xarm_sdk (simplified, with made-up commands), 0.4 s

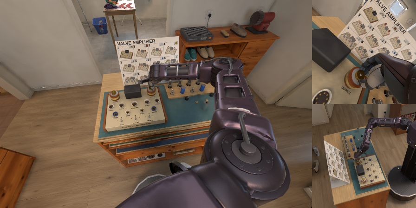R 552 -314 110, 0 0 -100, 92 -40 0, 20, tips 8 22 104, 21 56 106, 4 53 105, -8 36 47, -18 35 42. Base. Head -35 53. Camera 112 -46 613, 50 -34 -80, -57 -82 0
arm.set_servo_cartesian([552.1, -314.0, 110.0, 179.9, 0.0, 66.7])
arm.set_gripper_position(211)
arm.move_thumb(7.9, 22.0, 104.2)
arm.move_index(20.5, 56.0, 105.8)
arm.move_middle(4.2, 53.3, 104.8)
arm.move_ring(-8.1, 36.0, 46.8)
arm.move_little(-18.3, 35.2, 42.4)
base.move(0.0, 0.0, 0.0)
head.move(-34.5, 52.6)

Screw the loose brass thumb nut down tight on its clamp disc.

arm.set_servo_cartesian([552.4, -313.3, 110.2, 179.9, 0.0, 66.5])
arm.set_gripper_position(389)
arm.move_thumb(12.1, 13.8, 104.2)
arm.move_index(20.1, 63.7, 104.8)
arm.move_middle(4.7, 63.5, 104.8)
arm.move_ring(-8.1, 34.4, 51.4)
arm.move_little(-17.8, 32.6, 46.5)
base.move(0.0, 0.1, 0.0)
